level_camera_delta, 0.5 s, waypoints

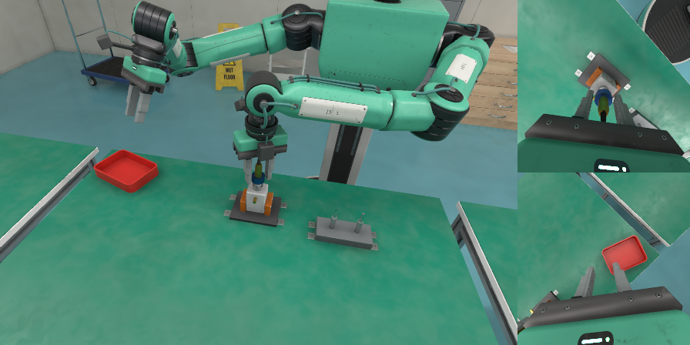R -280 368 654, -30 91 -29, -71 0 71, 35. L 19 465 558, 0 100 0, 94 0 33, 39. Camera 580, 3 63 77, 100 -4 0

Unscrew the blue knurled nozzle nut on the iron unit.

R500500500 L500500500500627500500
